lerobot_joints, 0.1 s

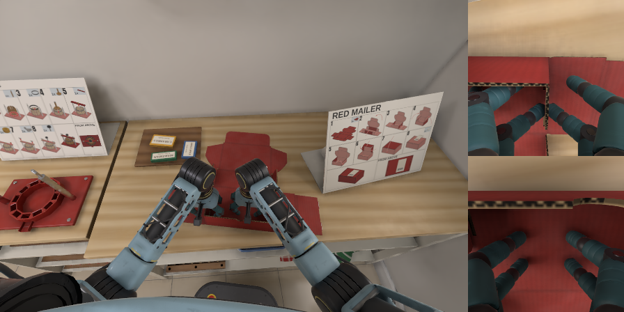R joints 13 -5 -37 84 4 -97 -52, 396 -10 18, 0 0 -100, 0 100 0, 44, tips 19 -30 131, 19 30 131, -19 30 131, -19 -30 131. L joints 1 6 -25 106 7 -104 -63, 369 120 42, 0 0 -100, 1 100 0, 44, tips 18 30 131, 19 -30 131, -19 -6 128, -19 7 128. Torso joints 799. Base. Head 6 54. Camera 122 8 690, 59 6 -81, 10 -99 0
{"right_j1.pos": 13.5, "right_j2.pos": -4.8, "right_j3.pos": -37.4, "right_j4.pos": 83.5, "right_j5.pos": 4.4, "right_j6.pos": -97.1, "right_j7.pos": -52.2, "right_grip.pos": 39, "right_thumb_x.pos": 18.6, "right_thumb_y.pos": -29.8, "right_thumb_z.pos": 131.2, "right_index_x.pos": 18.6, "right_index_y.pos": 30.1, "right_index_z.pos": 131.2, "right_middle_x.pos": -18.6, "right_middle_y.pos": 30.5, "right_middle_z.pos": 130.7, "right_ring_x.pos": -18.6, "right_ring_y.pos": -30.2, "right_ring_z.pos": 131.1, "left_j1.pos": 0.9, "left_j2.pos": 6.3, "left_j3.pos": -25.3, "left_j4.pos": 106.4, "left_j5.pos": 6.5, "left_j6.pos": -104.3, "left_j7.pos": -63.3, "left_grip.pos": 39, "left_thumb_x.pos": 18.3, "left_thumb_y.pos": 30.3, "left_thumb_z.pos": 130.9, "left_index_x.pos": 18.6, "left_index_y.pos": -29.6, "left_index_z.pos": 131.3, "left_middle_x.pos": -18.6, "left_middle_y.pos": -6.2, "left_middle_z.pos": 128.3, "left_ring_x.pos": -18.6, "left_ring_y.pos": 7.4, "left_ring_z.pos": 128.4, "t1.pos": 798.6, "forward.pos": 0.0, "left.pos": 0.0, "turn_left.pos": 0.0, "pan.pos": 5.8, "tilt.pos": 53.9}

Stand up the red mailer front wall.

{"right_j1.pos": 13.1, "right_j2.pos": -4.5, "right_j3.pos": -37.5, "right_j4.pos": 82.7, "right_j5.pos": 4.3, "right_j6.pos": -95.7, "right_j7.pos": -52.2, "right_grip.pos": 46, "right_thumb_x.pos": 18.6, "right_thumb_y.pos": -32.2, "right_thumb_z.pos": 132.1, "right_index_x.pos": 18.6, "right_index_y.pos": 35.2, "right_index_z.pos": 132.8, "right_middle_x.pos": -18.6, "right_middle_y.pos": 30.6, "right_middle_z.pos": 130.6, "right_ring_x.pos": -18.6, "right_ring_y.pos": -30.7, "right_ring_z.pos": 131.3, "left_j1.pos": 1.2, "left_j2.pos": 6.3, "left_j3.pos": -25.2, "left_j4.pos": 106.0, "left_j5.pos": 6.6, "left_j6.pos": -104.2, "left_j7.pos": -63.4, "left_grip.pos": 39, "left_thumb_x.pos": 18.3, "left_thumb_y.pos": 30.5, "left_thumb_z.pos": 130.9, "left_index_x.pos": 18.6, "left_index_y.pos": -29.8, "left_index_z.pos": 131.2, "left_middle_x.pos": -18.6, "left_middle_y.pos": -3.7, "left_middle_z.pos": 127.7, "left_ring_x.pos": -18.6, "left_ring_y.pos": 3.8, "left_ring_z.pos": 127.8, "t1.pos": 797.7, "forward.pos": 0.0, "left.pos": 0.0, "turn_left.pos": 0.0, "pan.pos": 5.8, "tilt.pos": 53.9}
